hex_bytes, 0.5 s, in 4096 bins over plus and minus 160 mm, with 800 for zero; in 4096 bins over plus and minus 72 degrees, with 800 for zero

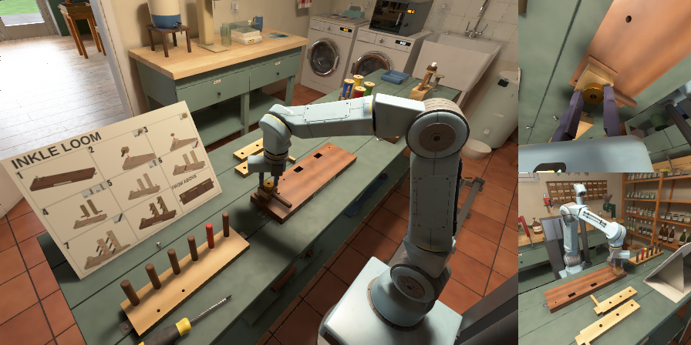R 68 520 573, 2 100 0, 100 -2 5, 31. Camera 601, 3 65 76, 100 -5 0

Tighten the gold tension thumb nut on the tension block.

7657AD8037FE805DFAFF1
